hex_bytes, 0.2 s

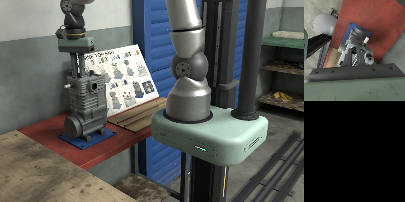R -257 266 1015, 0 100 0, -98 0 18, 12. Base. Camera 1273, 0 35 94, 100 1 0

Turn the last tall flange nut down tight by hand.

8008008007FB803CDDFF8800800800
